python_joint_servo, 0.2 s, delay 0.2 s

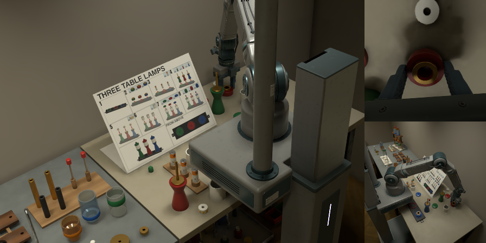R joints 32 60 3 90 -3 30 -28, 541 -281 808, 0 1 -100, -1 -100 -1, 55. Torso joints 607. Base. Camera -784 909 1899, 67 -47 -57, -62 -78 -7
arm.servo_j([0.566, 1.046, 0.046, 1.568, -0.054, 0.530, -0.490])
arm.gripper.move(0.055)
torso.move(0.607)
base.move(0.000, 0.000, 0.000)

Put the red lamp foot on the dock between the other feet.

arm.servo_j([0.598, 0.845, 0.053, 1.780, -0.055, 0.518, -0.509])
arm.gripper.move(0.045)
